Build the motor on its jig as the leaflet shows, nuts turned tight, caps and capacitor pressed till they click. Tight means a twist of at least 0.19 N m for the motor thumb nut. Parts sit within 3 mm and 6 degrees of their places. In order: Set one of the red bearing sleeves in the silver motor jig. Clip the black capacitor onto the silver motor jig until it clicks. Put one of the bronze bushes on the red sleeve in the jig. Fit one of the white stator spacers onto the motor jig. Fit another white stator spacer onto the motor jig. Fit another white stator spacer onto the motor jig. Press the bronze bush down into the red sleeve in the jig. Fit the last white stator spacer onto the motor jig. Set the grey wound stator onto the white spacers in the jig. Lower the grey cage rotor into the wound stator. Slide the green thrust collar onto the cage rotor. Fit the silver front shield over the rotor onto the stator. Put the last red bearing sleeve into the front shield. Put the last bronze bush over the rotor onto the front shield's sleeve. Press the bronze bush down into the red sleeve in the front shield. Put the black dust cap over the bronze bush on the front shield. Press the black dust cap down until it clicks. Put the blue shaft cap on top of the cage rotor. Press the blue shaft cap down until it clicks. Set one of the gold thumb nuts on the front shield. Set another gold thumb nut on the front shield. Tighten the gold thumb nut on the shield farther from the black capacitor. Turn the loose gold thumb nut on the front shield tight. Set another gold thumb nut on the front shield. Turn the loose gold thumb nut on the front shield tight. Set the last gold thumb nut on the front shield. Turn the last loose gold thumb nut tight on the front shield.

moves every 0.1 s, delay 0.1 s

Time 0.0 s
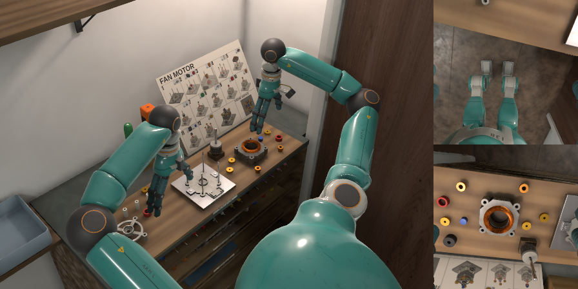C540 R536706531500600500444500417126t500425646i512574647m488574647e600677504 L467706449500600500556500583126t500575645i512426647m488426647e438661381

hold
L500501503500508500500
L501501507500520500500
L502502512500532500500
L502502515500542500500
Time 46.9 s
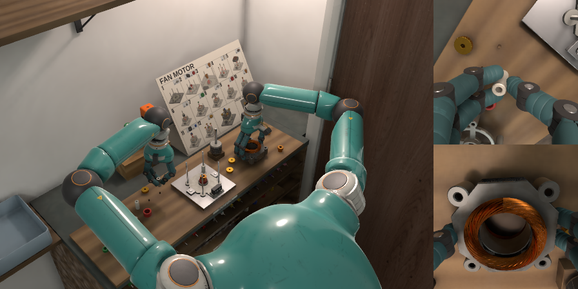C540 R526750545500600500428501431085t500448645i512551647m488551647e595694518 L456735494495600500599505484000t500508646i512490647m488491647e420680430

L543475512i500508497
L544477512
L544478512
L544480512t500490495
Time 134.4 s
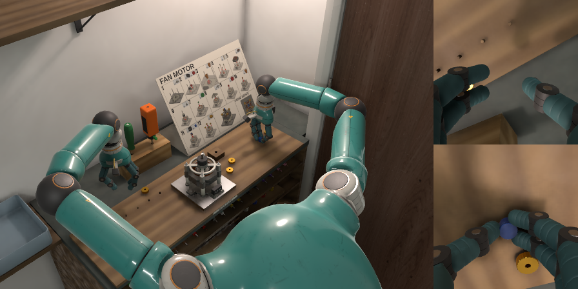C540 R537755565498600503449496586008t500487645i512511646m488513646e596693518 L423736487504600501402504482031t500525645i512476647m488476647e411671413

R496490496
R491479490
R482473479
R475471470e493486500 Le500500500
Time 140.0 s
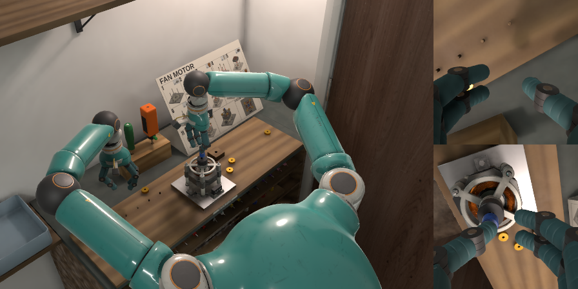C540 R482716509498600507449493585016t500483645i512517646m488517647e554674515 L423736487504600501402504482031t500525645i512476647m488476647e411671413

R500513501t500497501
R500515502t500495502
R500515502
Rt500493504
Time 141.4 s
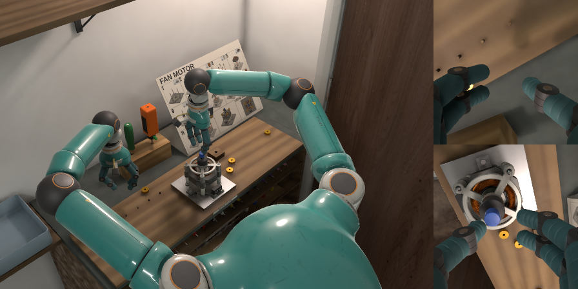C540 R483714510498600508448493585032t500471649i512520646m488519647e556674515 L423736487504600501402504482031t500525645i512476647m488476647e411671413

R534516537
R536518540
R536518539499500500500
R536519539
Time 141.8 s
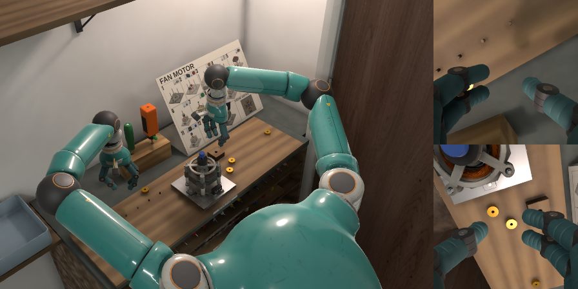C540 R499721527498600507448494585032t500474646i512524646m488523647e575679519 L423736487504600501402504482031t500525645i512476647m488476647e411670413

R536519539499500500500
R536519539e529506498
R536520539
R536520539499500500500
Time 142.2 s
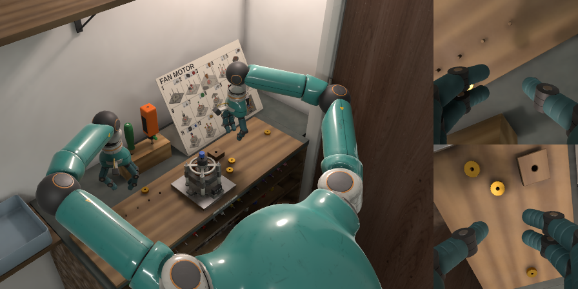C540 R515729544498600505448495586032t500474646i512524646m488523647e587683518 L423736487504600501402504482031t500525645i512476647m488476647e411671413

R535520539
R536520539
R535520538
R534520537500500499500
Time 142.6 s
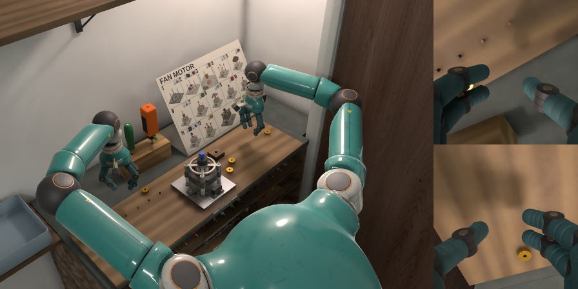C540 R530738560498600504449496586032t500474646i512524646m488523647e594687517 L423736487504600501402504482031t500525645i512476647m488476647e411671413

R532520535e503507501
R525517527500500500500e500504502
R517513518
R508507509500500500500
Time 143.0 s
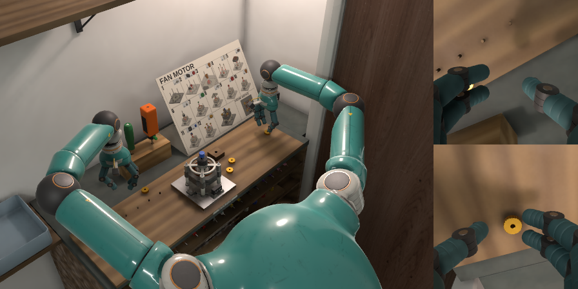C540 R543746574499600503448497586032t500474646i512524646m488523647e595690518 L423736487504600501402504482031t500525645i512476647m488476647e411671413

hold
hold
hold
R499508500
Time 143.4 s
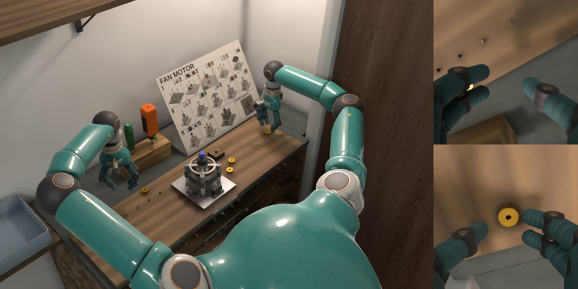C540 R544747575499600503448497586032t500474646i512524646m488523647e594690518 L423736487504600501402504482031t500525645i512476647m488476647e411671413

R499515500
R499516500
R499512500t500505500i500496500m500495500
R500509499t500506500i500495500m500494500
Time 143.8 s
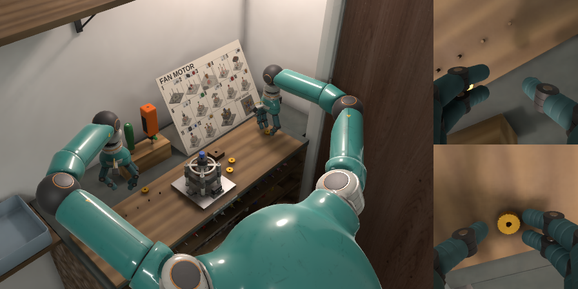C540 R544751575499600503448497586032t500474646i512524646m488523647e594692518 L423736487504600501402504482031t500525645i512476647m488476647e411671413

R500506500t500506500
R500503500t500506500i500495500m500499500
R500502500499500500500t500506500i500495500
Rt500501500i500495500
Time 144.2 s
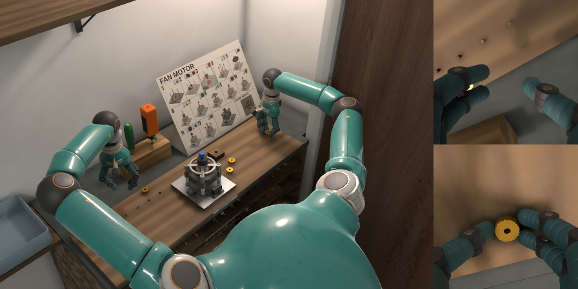C540 R543754575499600503448497586020t500482646i512518647m488519647e594693518 L423736487504600501402504482031t500525645i512476647m488476647e411671413

Ri500495500
Rt500504499i500499500m500496499
Rt500509497i500497498m500494498
Rt500510497m500494498
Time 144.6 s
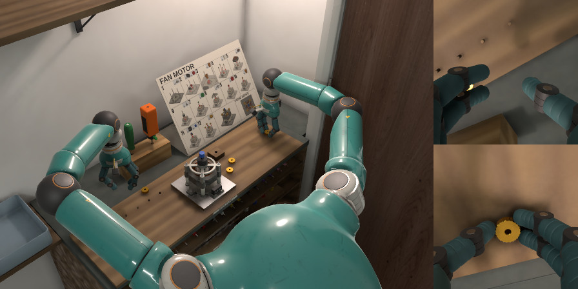C540 R544754575499600502448497586018t500483646i512516647m488519647e594693518 L423736487504600501402504482031t500525645i512476647m488476647e411671413

Rt500508497i500496498m500494498
R499498499500499500500i500495498m500493498
R497487496500497500500
R494474491500494500500
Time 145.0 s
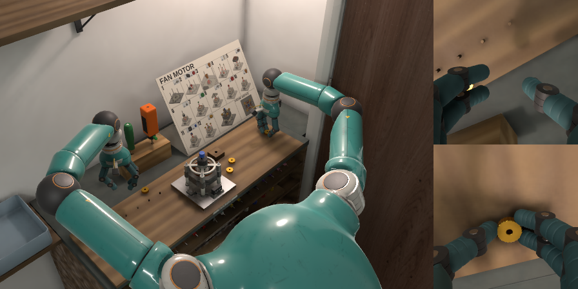C540 R543754575499600502447498585016t500484645i512516646m488519647e594693518 L423736487504600501402504482031t500525645i512476647m488476647e411671413

R486466481500488500500
R478466470500482500500
R474468464500478500500e501485497
R473471462499476499500e497487498
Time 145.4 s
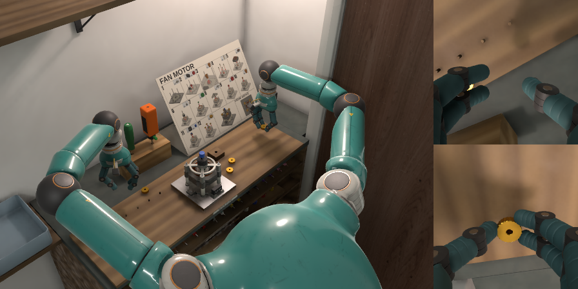C540 R536740565498600502431497572016t500484646i512516646m488519647e595687517 L423736487504600501402504482031t500525645i512476647m488476647e411670413

R472474461499474499500e492489500
R471477460499474500500e490491501
R470477460500474500500
R470479459499474500500
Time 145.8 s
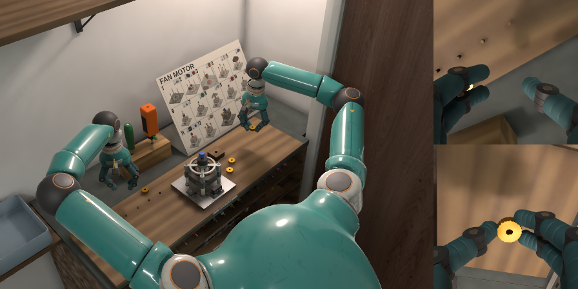C540 R526730550498600502411498546016t500484645i512516646m488519647e593683517 L423736487504600501402504482031t500525645i512476647m488476647e411671413

R470481458499474500500
R470481458499473500500
R469483457499473500500e474493502
R469485457499473500500e472492501
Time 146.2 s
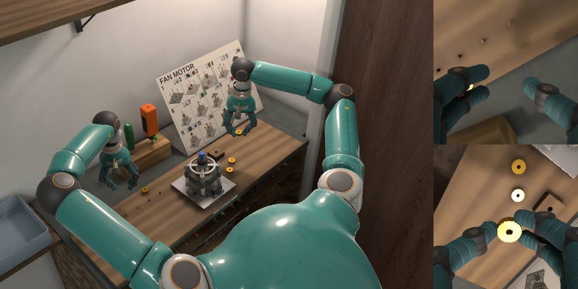C540 R513722532498600501400498508016t500484645i512516646m488519647e585681518 L423736487504600501402504482031t500525645i512476647m488476647e411670413

R469487457499473500500e470492500
R468488457500472501500
R468492457500472501500
R469496456499473500500
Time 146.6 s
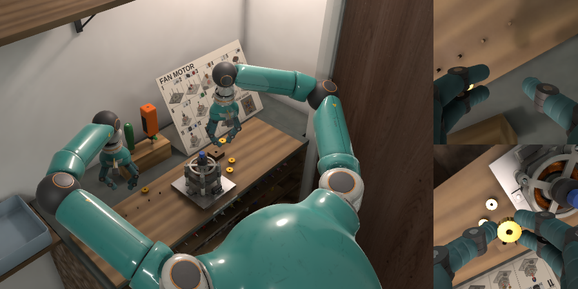C540 R499716514498600500405498468016t500484645i512516646m488519647e572677518 L423736487504600501402504482031t500525645i512476647m488476647e411670413

R470503459499474500500
R474510464500477501500e469501495
R483516475500485501500
R492517487499492500500
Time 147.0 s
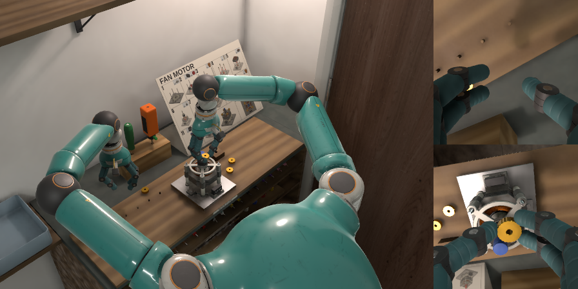C540 R486718495498600499426498432016t500484645i512516646m488519647e555678516 L423737487504600501402504482031t500525645i512476647m488476647e411671413

R497512496499497500500
hold
R500500500
hold
